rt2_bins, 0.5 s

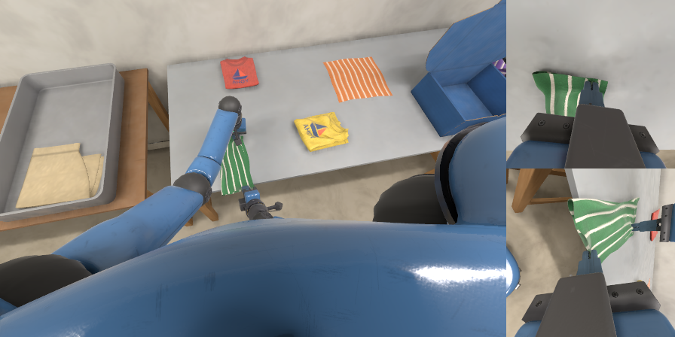R 336 -34 818, 74 12 -66, 67 -5 74, 3. L 581 -38 815, 7 -4 -100, -14 -99 3, 2. Base. Camera 88 -12 1594, 39 -8 -92, -20 -98 0

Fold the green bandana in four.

0 128 128 128 128 128 128 244 128 128 132 128 128 128 134 128 128 128
